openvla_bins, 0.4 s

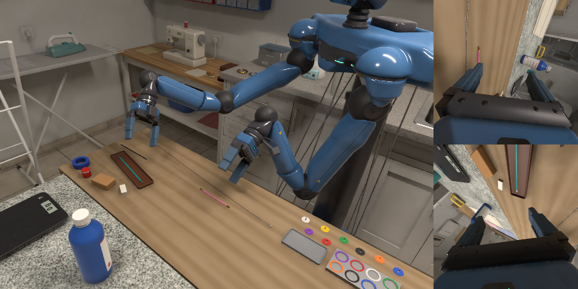R -258 -16 991, -6 97 -25, 60 23 77, 94. L 39 88 892, -55 80 -24, -33 -47 -82, 94. Camera 1517, 4 -84 -54

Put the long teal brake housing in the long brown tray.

done
